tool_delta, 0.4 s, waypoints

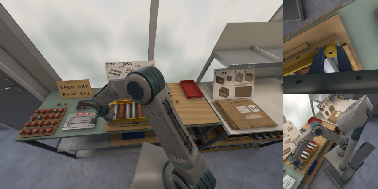R -238 641 323, 0 100 0, -95 0 30, 23. Base. Head 18 48. Camera 732, 0 74 67, 100 0 0

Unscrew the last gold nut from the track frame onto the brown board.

R501500500500501391496 B500500500
